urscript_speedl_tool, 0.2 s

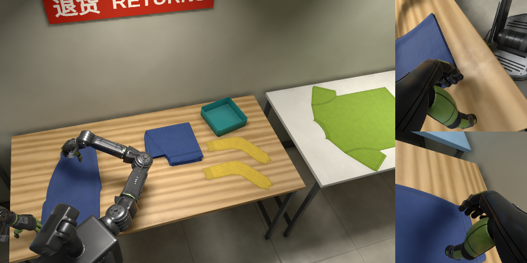R -538 1550 1079, 0 100 0, -93 0 37, 70, tips 15 4 124, 21 89 125, 4 89 125, -13 90 122, -27 88 109. L -673 1629 682, -23 97 -7, -92 -24 -32, 70, tips 15 -4 124, 21 -90 125, 4 -89 125, -13 -90 122, -28 -92 108. Base. Camera 1673, 6 77 64, 100 -8 0

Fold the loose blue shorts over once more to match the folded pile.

speedl(in_tool([-0.028, -0.016, 0.001, 0.00, 0.00, 0.07]), a=5) # right
rq_move(69) # right
set_thumb([0.000, 0.000, 0.000]) # right
set_index([0.000, 0.000, 0.000]) # right
set_middle([0.000, 0.000, 0.000]) # right
set_ring([0.000, 0.000, 0.000]) # right
set_little([0.000, 0.000, 0.000]) # right
speedl(in_tool([-0.011, 0.025, -0.061, 0.00, 0.00, 0.00]), a=5) # left
rq_move(68) # left
set_thumb([0.000, 0.000, 0.000]) # left
set_index([0.000, 0.000, 0.000]) # left
set_middle([0.000, 0.000, 0.000]) # left
set_ring([0.000, 0.000, 0.000]) # left
set_little([0.000, 0.000, 0.000]) # left
set_base([0.000, 0.000, 0.00])
